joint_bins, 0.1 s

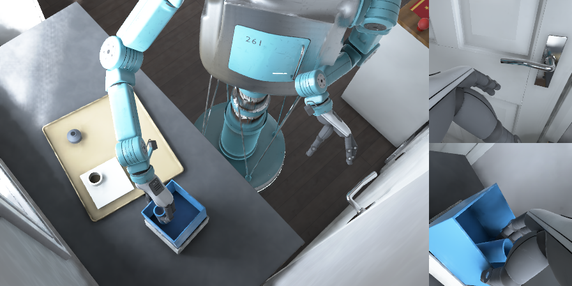R joints 33 34 -38 80 60 -49 -46, 538 -214 164, 24 -8 -97, 50 86 6, 48, tips 15 14 124, 21 77 125, 4 77 125. L joints -20 12 -34 139 122 97 -55, 308 242 259, 69 0 -72, 1 -100 0, 96, tips 15 12 123, 21 -106 124, 4 -106 125. Torso joints 421. Base. Camera 866 -72 1460, -40 -2 -92, -19 98 7

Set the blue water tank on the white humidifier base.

128 127 127 129 123 128 131 88 128 128 128 128 128 128 128 128 128 128 128 128 128 128 128 128 255 128 128 128 128 128 128 128 128 128 128 128 128 128
